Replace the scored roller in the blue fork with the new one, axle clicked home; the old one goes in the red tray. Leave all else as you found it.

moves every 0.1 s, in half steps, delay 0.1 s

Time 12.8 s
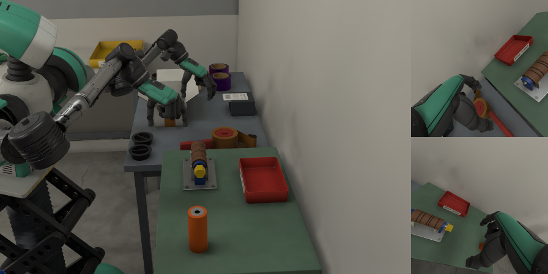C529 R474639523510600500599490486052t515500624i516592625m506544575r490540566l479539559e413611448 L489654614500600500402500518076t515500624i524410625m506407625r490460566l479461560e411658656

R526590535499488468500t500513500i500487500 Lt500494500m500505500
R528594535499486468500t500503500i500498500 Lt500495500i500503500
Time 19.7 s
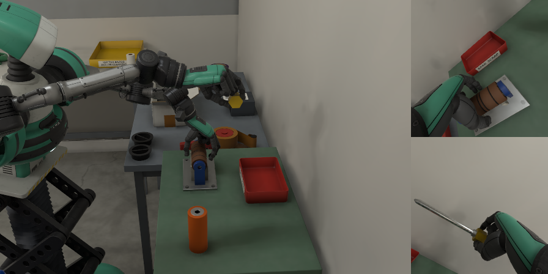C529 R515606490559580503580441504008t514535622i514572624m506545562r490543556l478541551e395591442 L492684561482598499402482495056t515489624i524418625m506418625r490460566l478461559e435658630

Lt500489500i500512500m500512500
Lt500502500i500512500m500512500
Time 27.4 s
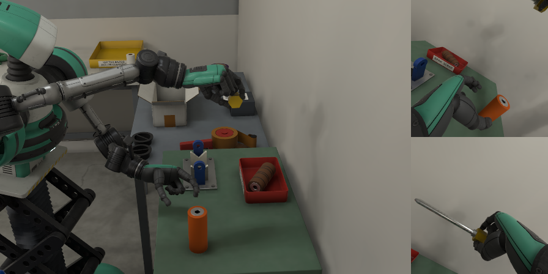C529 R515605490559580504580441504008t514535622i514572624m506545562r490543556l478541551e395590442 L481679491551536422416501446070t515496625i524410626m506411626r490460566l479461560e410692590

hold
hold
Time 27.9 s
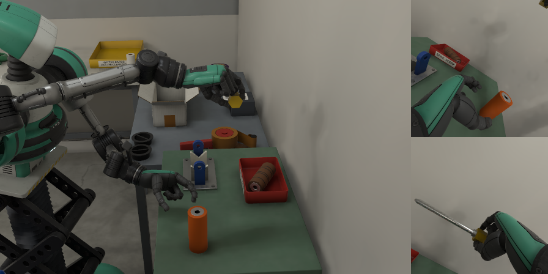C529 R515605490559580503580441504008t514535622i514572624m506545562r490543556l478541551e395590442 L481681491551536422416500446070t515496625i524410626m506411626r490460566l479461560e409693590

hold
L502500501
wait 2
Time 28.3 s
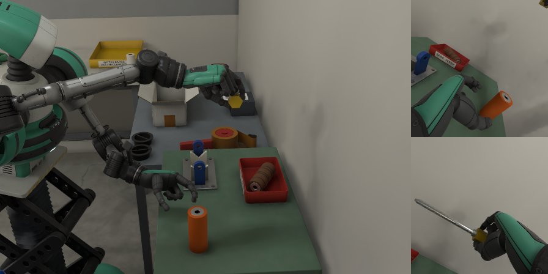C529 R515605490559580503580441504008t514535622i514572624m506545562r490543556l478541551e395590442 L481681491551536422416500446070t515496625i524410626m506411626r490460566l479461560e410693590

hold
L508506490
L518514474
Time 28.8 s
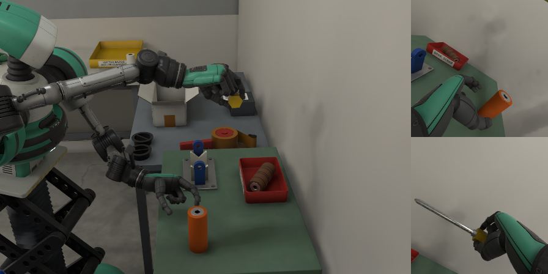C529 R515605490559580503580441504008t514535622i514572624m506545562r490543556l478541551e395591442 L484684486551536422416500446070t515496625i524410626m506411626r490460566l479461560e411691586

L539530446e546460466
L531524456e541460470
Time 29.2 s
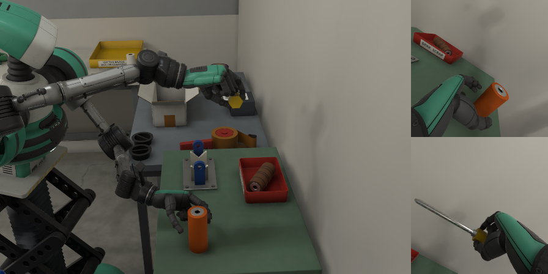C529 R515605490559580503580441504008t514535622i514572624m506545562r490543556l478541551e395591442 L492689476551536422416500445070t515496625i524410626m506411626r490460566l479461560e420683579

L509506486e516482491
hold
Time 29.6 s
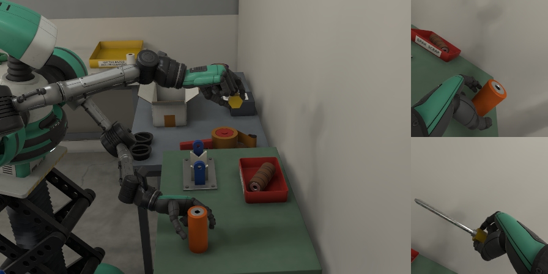C529 R515606490559580503580441504008t514535622i514572624m506545562r490543556l478541551e395591442 L493690474551536422416500445070t515496625i524410626m506411626r490460566l479461560e422681578

hold
Lt500498500i500501500m500503500
L499500497t500492500i500507500m500508500e508492501
Lt500489500i500511500m500512500
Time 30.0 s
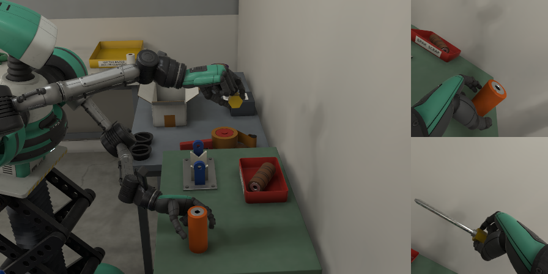C529 R515605490559580503580441504008t514535622i514572624m506545562r490543556l478541551e395591442 L493690474551536422416500445069t515495625i524411626m506412626r490460566l479461560e422680578

Lt500489500i500511500m501512500
Lt500490500i500511500m501512500
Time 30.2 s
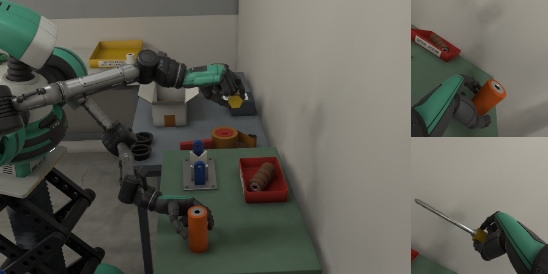C529 R515605490559580503580441504008t514535622i514572624m506545562r490543556l478541551e395591442 L493690474551536422416500445053t515488625i524419626m506420626r490460566l479461560e423680578

Lt500490500i500512500m500513500
L500498500t500503500i500510500m500500499
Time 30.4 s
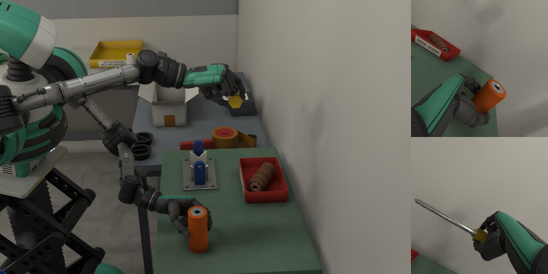C529 R515605490559580503580441504008t514535622i514572624m506545562r490543556l478541551e395591442 L493690474551536422416500445046t515485625i524424626m507424626r490460566l479461560e423680578

Lt500488498i499505499m499506497r500500499l500500499
Lt502472494i498509497m499512495r500500497l501500497
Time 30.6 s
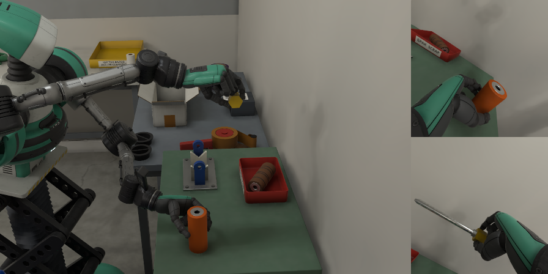C529 R515605490559580503580441504008t514535622i514572624m506545562r490543556l478541551e395591442 L493690474551536422416500445047t515488625i524427626m507425626r490460566l479461560e423680578

L498496499t504461489i498514496m499517494
L498484499t503464490i498516496r500500497e513488505
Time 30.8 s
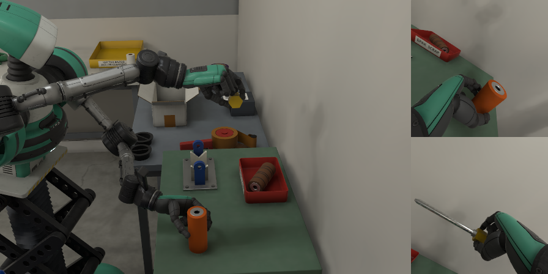C529 R515606490559580503580441504008t514535622i514572624m506545562r490543556l478541551e395591442 L493690474551536422416500445044t515485624i523426626m506426625r490460564l479461558e423680578

L499464502t504463489i499519495m500520494r500500497l501500497e529474508
L505434510504502501500t504463489e547456517
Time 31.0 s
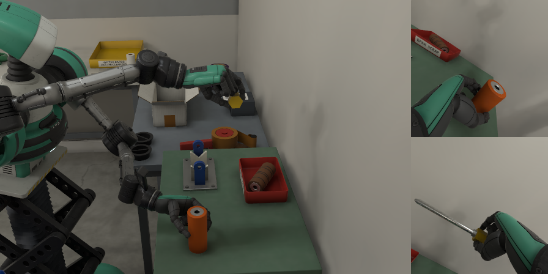C529 R515606490559580503580441504008t514535622i514572624m506545562r490543556l478541551e395591442 L493689474551536422416500445044t514484624i523426626m506425625r490460562l479461557e426677579

L511414523511504504500r500500497e549452524
L524416551527506508500r500500497l500500498e553444542
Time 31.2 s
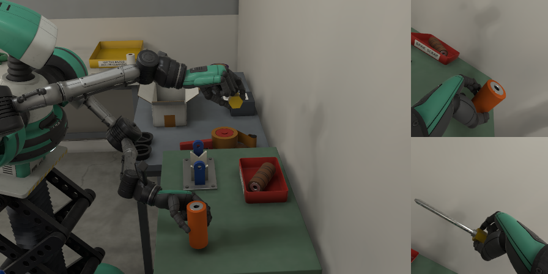C529 R515606490559580504580441504008t514535622i514572624m506545562r490543556l478541551e395591442 L494681475550538422416501446043t514484624i524427625m507426626r491460561l480461555e431672581

L534434576541508510500e554442558
L545448595549510511500e549442564
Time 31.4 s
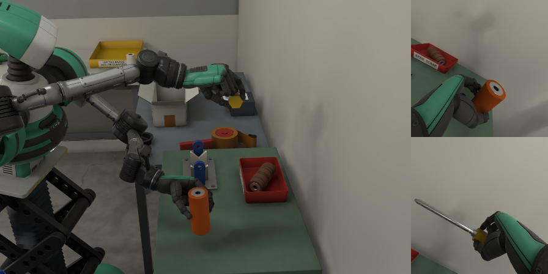C529 R515605490559580504580441504008t514535622i514572624m506545562r490543556l478541551e395590442 L496674481547548426415504448043t514484624i525427625m507426626r491460559l479461554e436666587

L547456600552512514500t506463489r499499498l500499499e540442559
L545458601554512515500e532440554
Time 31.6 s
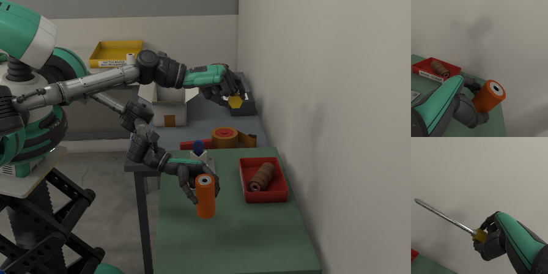C529 R515606490559581503580441504008t514535622i514572624m506545562r490543556l478541551e395591442 L501670491542563434412509452043t514484624i525427625m507426626r491460558l479461553e441661593

L536460600554512515500e526440546
L526466599555512513500r500498499l500499499e521444542
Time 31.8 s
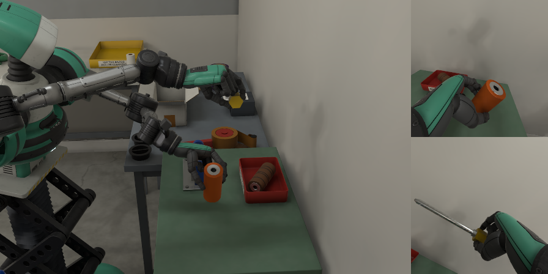C529 R515605490559580504580441504008t514535622i514572624m506545562r490543556l478541551e395590442 L505666502535577446410512458043t515485625i525427625m507426626r490459557l479460552e443654598

R497500501 L515472599557512514500e518446538
R496512501499500502500 L501478598557512514500e512452536
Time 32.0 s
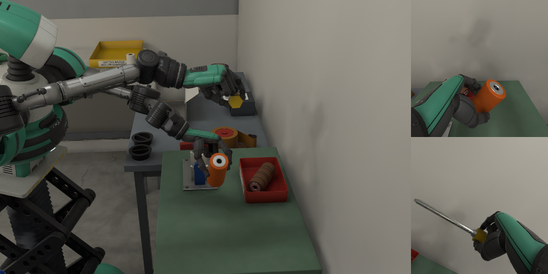C529 R515606490559580504580441504008t514535622i514572624m506545562r490543556l478541551e395591442 L507664513529587461407515465043t515485625i525427625m507426626r490459557l478459552e445649603

R489528500501500503500 L491482597554510515500e508458537
R482554498502500505500 L476488596554510515500e504462537
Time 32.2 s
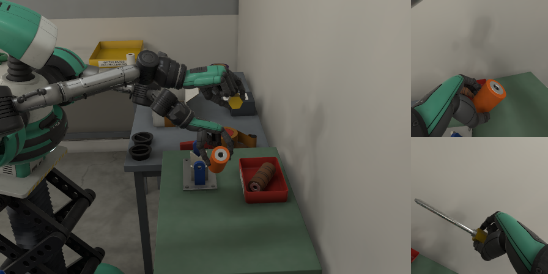C529 R515607490559581503581441504008t514535622i514572624m506545562r490543556l478541551e395591441 L507662524522595478405516472043t516485625i525427625m507426626r490458556l478459551e446645607

R475578498503498510500 L466494596556512516500e501468539
R474594497504498512500 L457498595557512514500e498472542
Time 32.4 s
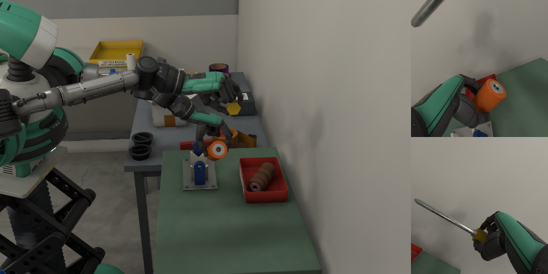C529 R513614490557582504582443503008t514535622i514572624m506545562r490543556l478541551e394594439 L504661535517599496403515479043t516485625i525427625m507426626r490458556l478459551e446641611

R471602498504498512500 L455504595554510515500e496478541
R471604498504498512500 L458516589552510514500e492486540
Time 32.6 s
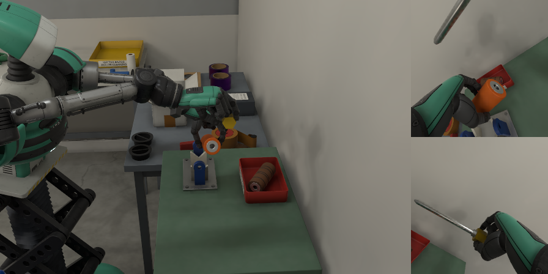C529 R510625490553585506585447503008t514535622i514572624m506545562r490543556l478541551e393597437 L499662546512598515402514486043t517485625i525427625m507426626r490458556l478459551e446639616

R471602498504498512500 L461528579547508512500e491494537
R471602498504498512500 L474534550529506508500e493504525
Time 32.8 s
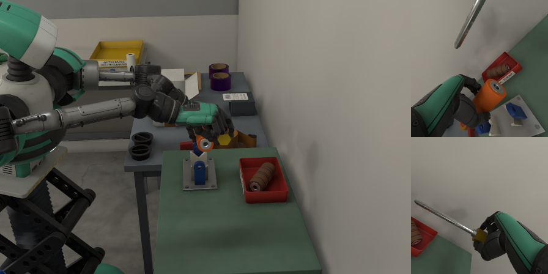C529 R507636490549587507587450503008t514535622i514572624m506545562r490543556l478541551e393601434 L495664555508594532401511492043t517485625i525427625m507427626r490458556l478459551e445638620

R469604497504498512500 L486534522513502505500e495510513
R472602496504498512500 L496520505
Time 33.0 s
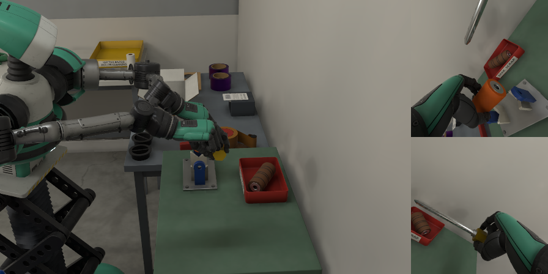C529 R504647489545589508589454503008t514535622i514572624m506545562r490543556l478541551e393605432 L492667560506591540401509495043t517485625i525427625m507427626r490458556l478459551e444639621

R472602496504498512500 L498506499502500501500
R471604498504498512500
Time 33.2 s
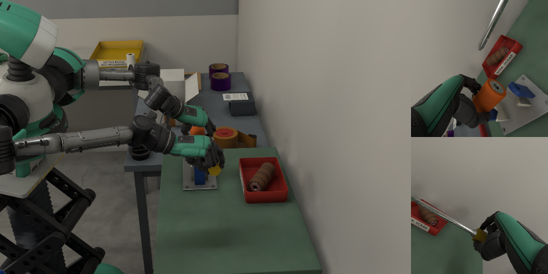C529 R501658489541590510591458503008t514535622i514572624m506545562r490543556l478541551e393609431 L492669561505591541401509494043t517485625i525427625m507427626r490458556l478459551e444640621

R472600501502498511500
R476588506501498509500e511530500 Lt501462488m499518493r500499499l500499499
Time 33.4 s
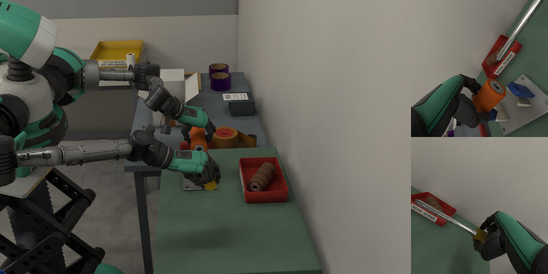C529 R498669489537592511592462504008t514535622i514572624m506545562r490543556l478541551e394614430 L492669561505591541400508495043t517485625i525427625m507427626r490458556l478459551e444640621

R484570509502500507500
R491550514
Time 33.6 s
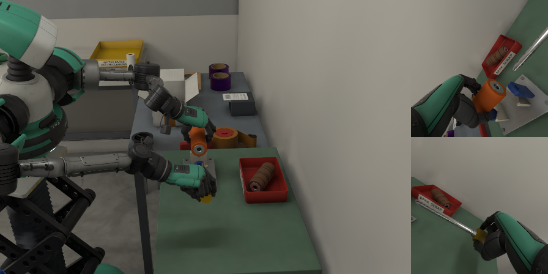C529 R496678490535593512594465504008t514535622i514572624m506545562r490543556l478541551e395616430 L492669561505591541400508495043t517485625i525427625m507427626r490457556l478459551e444640621

R493534513502500501500
R495516509
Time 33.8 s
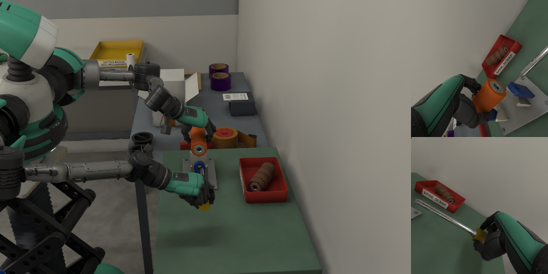C529 R495684491533594512594466504008t514535622i514572624m506545562r490543556l478541551e396618431 L492669561505591541400508495043t517485625i525427625m507427626r490457555l478458551e444640621

hold
hold
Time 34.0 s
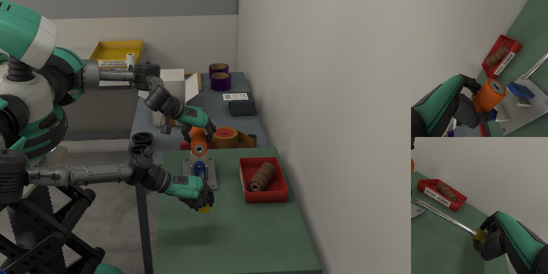C529 R495685492534593512594466504008t514535622i514572624m506545562r490543556l478541551e396619431 L492669561505591541400508495043t517485625i525427625m507427626r490457555l478458551e444640621

Lt500463489
R500498500
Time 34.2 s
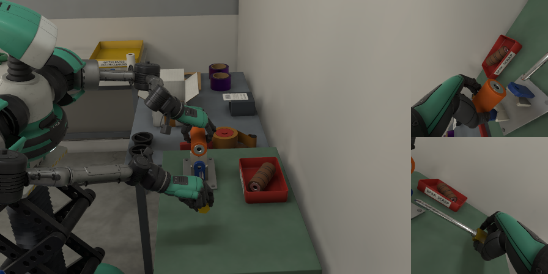C529 R495685492534593512594466504008t514535622i514572624m506545562r490543556l478541551e396619431 L492669561505591541400508495043t517485625i525427625m507427626r490457555l478458551e444640621

hold
hold
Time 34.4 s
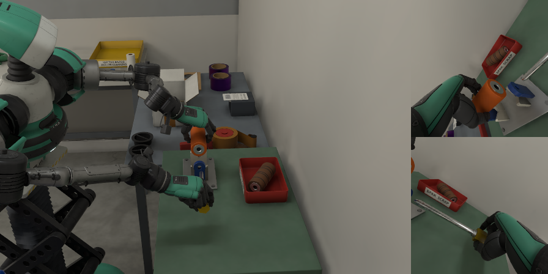C529 R495685492534593512594466504008t514535622i514572624m506545562r490543556l478541551e397619431 L492669561505591541400508495043t516485625i525427625m507426626r490457555l478458551e444640621

hold
hold
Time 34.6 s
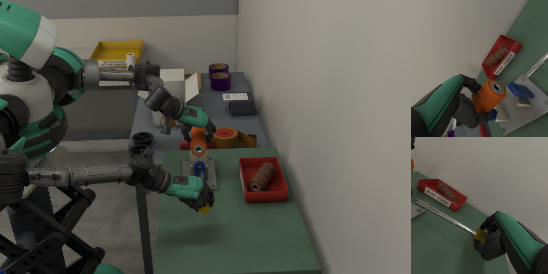C529 R495685492534593512594466504008t514535622i514572624m506545562r490543556l478541551e397619431 L492669561505591541400508495043t515485625i525427625m507426626r490457555l478458551e444640621

hold
R497496501
hold
R498496499
hold
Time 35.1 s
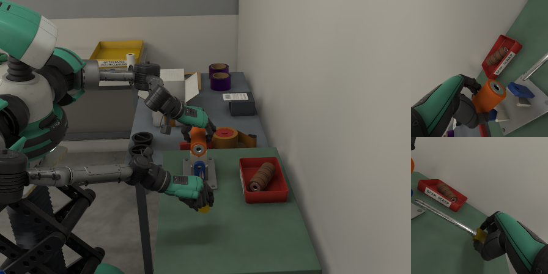C529 R495685492534593512594466504008t514535622i514572624m506545562r490543556l478541551e396619431 L492669561505591541400508495043t515485625i525427625m507426626r490457555l478458551e444640621

Rt508539477
L498498499
L499506502503498499500
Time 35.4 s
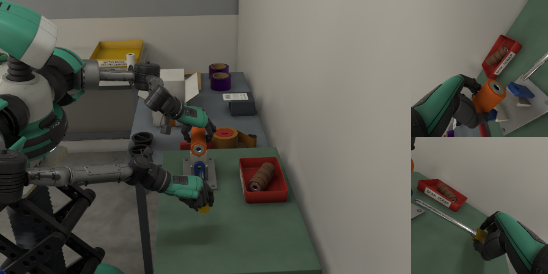C529 R495685492534593512594466504008t514535622i514572624m506545562r490543556l478541551e396619431 L492669561505591541400508495043t515485625i525427625m507426626r490457555l478458551e444640621

L499514502505496498500
L499516502503496497500
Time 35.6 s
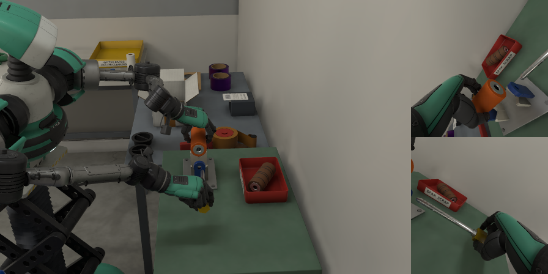C529 R495685492534593512594466504008t515535622i514572624m506545562r490543556l478541551e396619431 L492671561506590543401509494043t515485625i525427625m507426626r490457555l478458551e444640621

L498512499t503463489i497518496
L498512499
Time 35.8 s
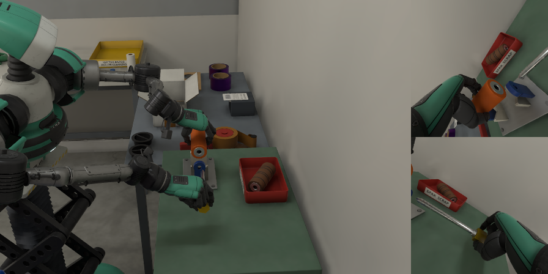C529 R495685492534593512594466504008t515535622i514572624m506545562r490543556l478541551e396619431 L492673561506590543401510493043t515485625i525427625m507426626r490457555l478458551e444641621

L498514499
L497524501
